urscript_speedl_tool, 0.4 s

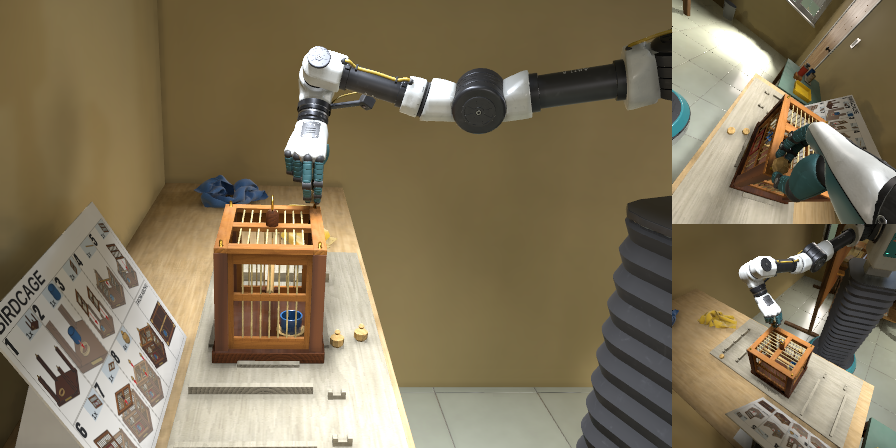R -24 368 1163, 0 100 0, -10 0 -100, 18, tips 16 32 124, 24 65 125, 6 64 125, -10 43 56, -22 42 51. Base. Camera 621, 2 34 94, 100 -5 0

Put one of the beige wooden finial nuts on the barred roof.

speedl(in_tool([0.004, -0.002, 0.006, 0.00, 0.00, 0.00]), a=5)
rq_move(248)
set_thumb([0.000, 0.000, 0.000])
set_index([0.000, 0.000, 0.000])
set_middle([0.000, 0.000, 0.000])
set_ring([0.000, 0.000, 0.000])
set_little([0.000, 0.000, 0.000])
set_base([0.000, 0.000, 0.000])
